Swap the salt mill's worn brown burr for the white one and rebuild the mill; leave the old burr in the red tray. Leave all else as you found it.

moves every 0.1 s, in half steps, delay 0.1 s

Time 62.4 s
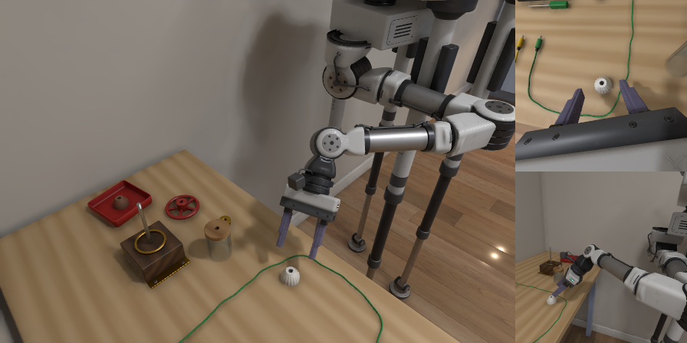C538 R519641364470576443411500546061e626595411

R487540479
R486546477
R490542479
R493532484
R496520490
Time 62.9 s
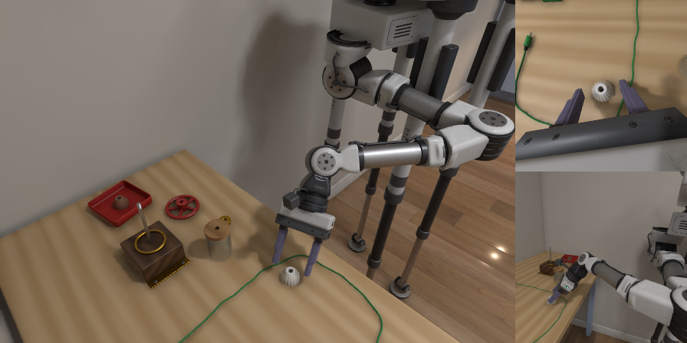C538 R516651359470577443411500546061e623600408

R497508494
R499502499
hold
R500500500500500500469
hold
hold
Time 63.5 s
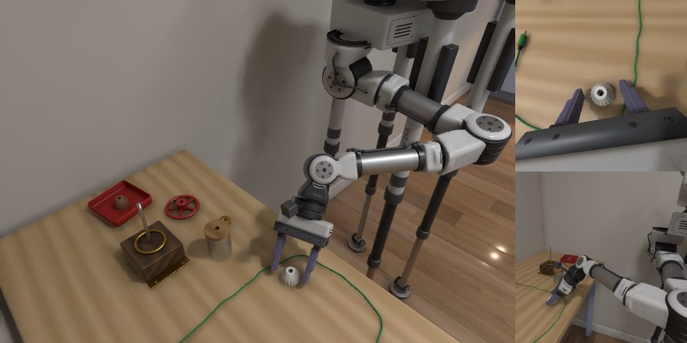C538 R516653358470577443411500546061e622602408

hold
hold
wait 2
R501500501500500500492
hold
R500500500
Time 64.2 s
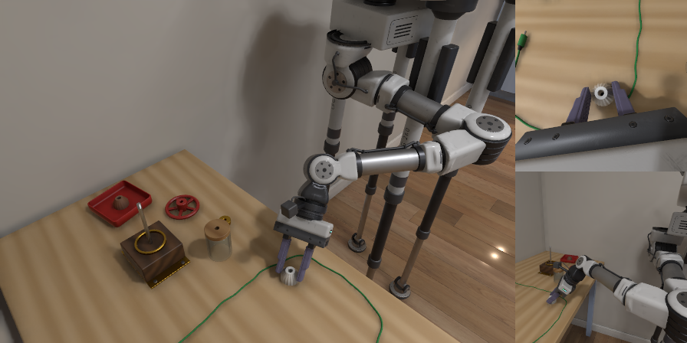C538 R516653358470577443411500546037e622602408

hold
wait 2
R499478501
R493454501
R476442504500504500500
R458444509500508500500
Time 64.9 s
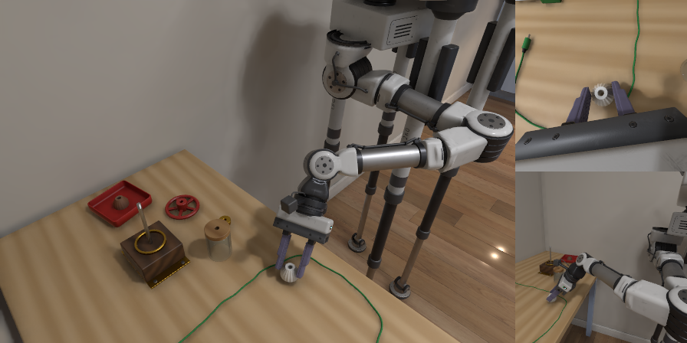C538 R515649358470577443411500546037e622599407

R434446513500514500500
R417446516500516500500
R407446517500518500500
R405444518500518500500
R405444518500518500500
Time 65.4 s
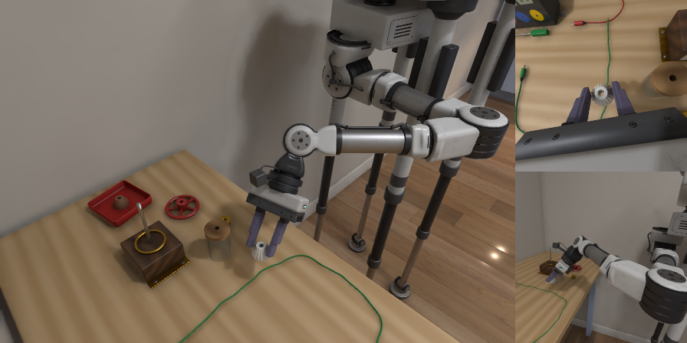C538 R498635361464577447417500556037e609591398

R407444520499518501500
R407444520499518501500
R405444518500518500500
R405444518500518500500
R405444518499518501500
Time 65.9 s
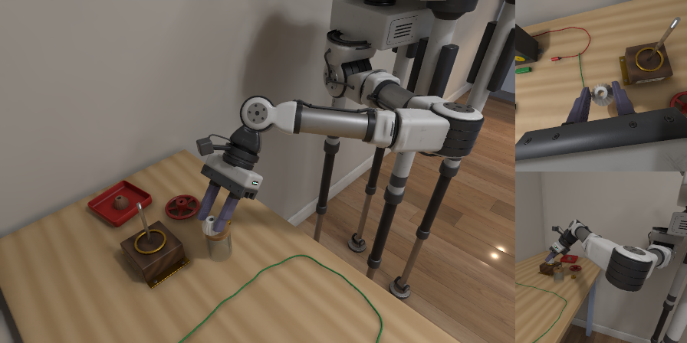C538 R473620366456577453427500569037e589583389

R408444518499518501500
R410446520500518500500
R414450518501516501500
R422458516499514501500
R441482511499512501500
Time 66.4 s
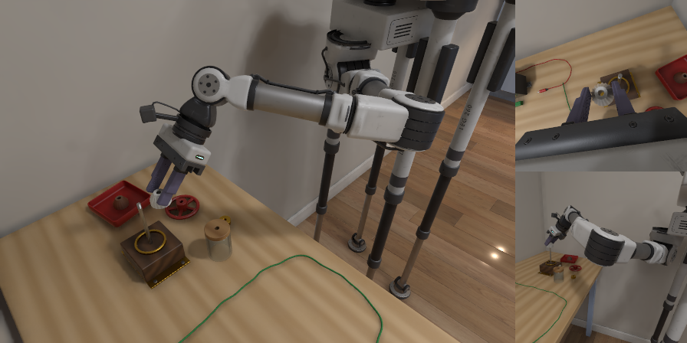C538 R450606371449577461439500579037e568577386

R456504510500510500500
R475524506e482510501
R486530503e493510501
R497522500
hold
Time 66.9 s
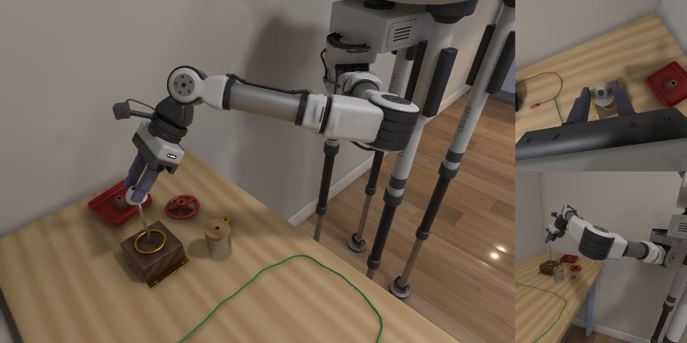C538 R439608373447577464444500583037e559578386

hold
hold
R500510500
R500518500
R500520500
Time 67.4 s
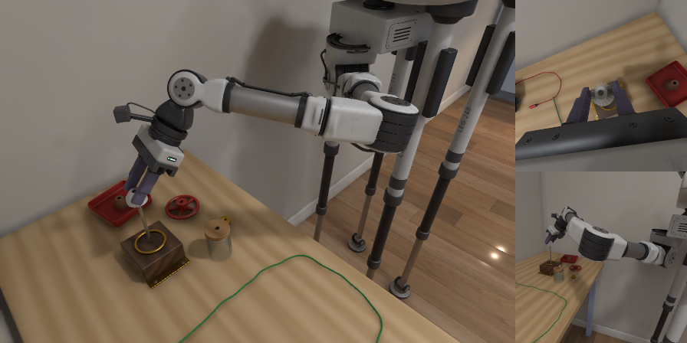C538 R439609373447577464444500583037e559578386

R501518499
hold
R500504500
hold
hold
R500518500
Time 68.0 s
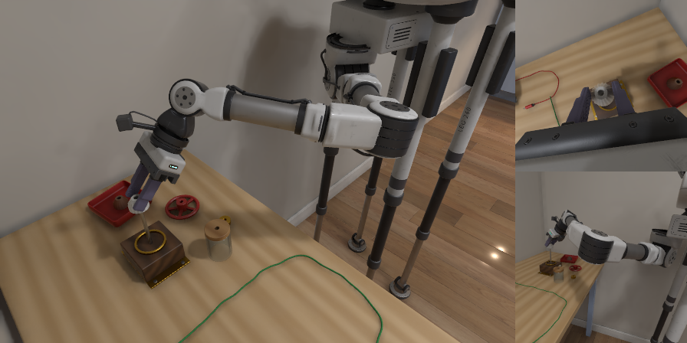C538 R439613373447577464444500583037e560580385

R500540500
R500562500
R500574500e507534496
R500578500e503536497
R500574500e506536497
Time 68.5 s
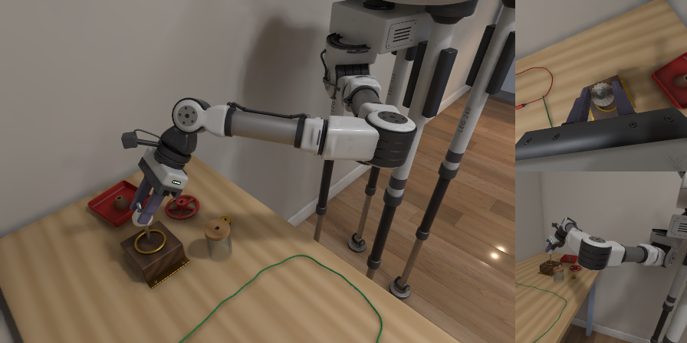C538 R439624373447577464444500583037e560586385

R500564500
R500548500
R501536501
R500524500
R500512500
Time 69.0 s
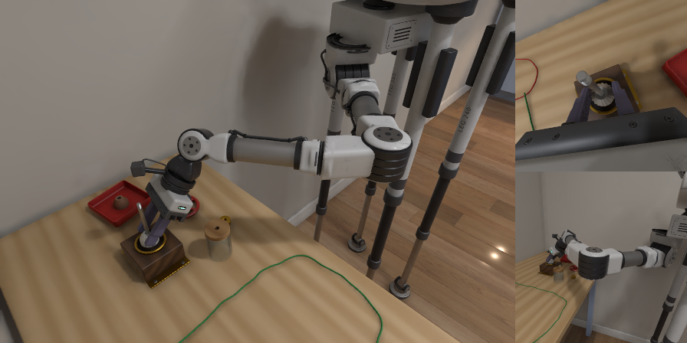C538 R439640373447577464444500583037e560594384

hold
hold
R500502500501500501520
hold
R500502500500500500500
hold
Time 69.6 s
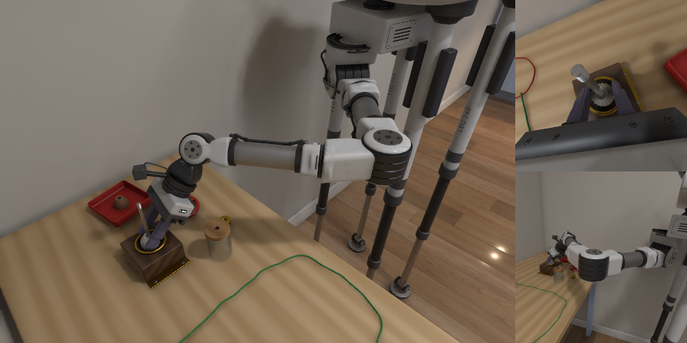C538 R439641373446576464444499583037e561595384

hold
hold
hold
hold
R504490504
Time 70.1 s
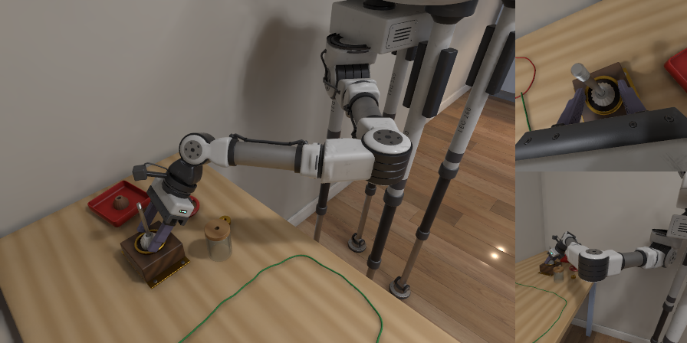C538 R439641373447577464444500583057e560595384

R516474510
R533456516500500500524
R550446521500498500500
R571452523500494500500
R586468521500490500500e576474508
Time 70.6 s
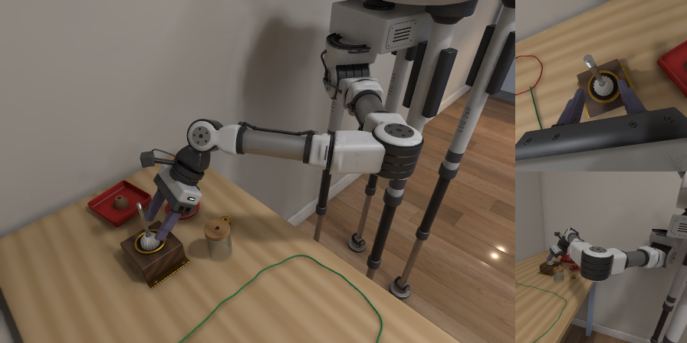C538 R445633376447577464444500583057e566591384

R598482518500488500500
R602490520500488500500
R600494518500490500500
R596494517501490499500
R582496514501490499500
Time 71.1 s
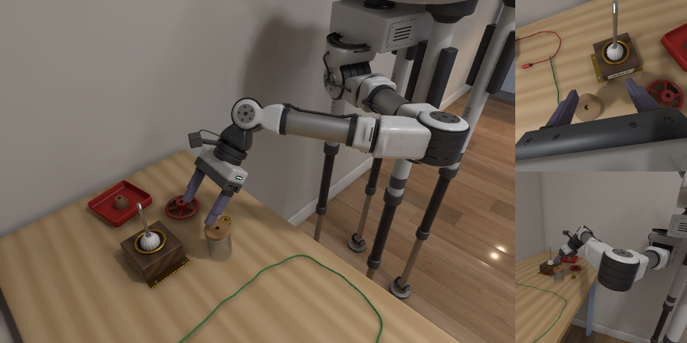C538 R470628381450576459437500577081e588587388

R562500511501492499500
R538508504500494500500
R517516497
R504516493
R499510496
